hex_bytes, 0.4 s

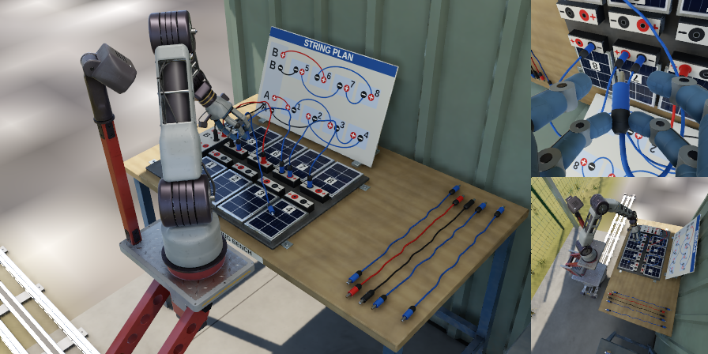R -141 1020 1694, 60 80 -2, -59 46 67, 43, tips 18 -29 147, 18 30 147, -18 14 145, -18 -14 144. Camera 1267, -3 58 81, 100 6 0

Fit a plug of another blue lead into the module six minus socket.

67DC30AF66A277DBF9A89800800800800800800800800800800800800
